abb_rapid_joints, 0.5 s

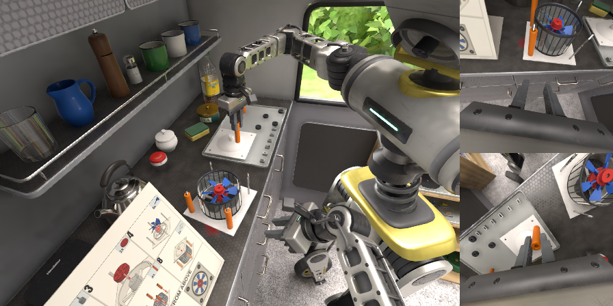R joints 72 86 -70 126 90 -92 -87, 321 -349 1027, 0 0 -100, 80 60 0, 17. L joints 53 38 -97 138 10 -67 61, 307 -3 930, 48 -51 -71, -73 -68 0, 30. Torso joints 478. Base. Camera 441 306 1491, -10 -74 -66, -98 20 -8
T_ROB_R: MoveAbsJ [71.6,86.4,-70.2,126.4,90.0,-91.9,-87.1], vmax, fine, tool0;
T_ROB_R: g_MoveTo 16.8;
T_ROB_L: MoveAbsJ [52.8,37.9,-97.1,137.7,9.9,-67.4,61.2], vmax, fine, tool0;
T_ROB_L: g_MoveTo 30.5;
Set_torso [478.1];
Set_base [0.0,0.0,0.0];

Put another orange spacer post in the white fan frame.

T_ROB_R: MoveAbsJ [78.9,64.0,-71.9,131.0,91.6,-99.1,-71.6], vmax, fine, tool0;
T_ROB_R: g_MoveTo 0.0;
T_ROB_L: MoveAbsJ [52.9,37.9,-97.0,137.8,10.1,-67.4,61.1], vmax, fine, tool0;
Set_torso [476.9];
Set_base [0.1,0.1,0.0];
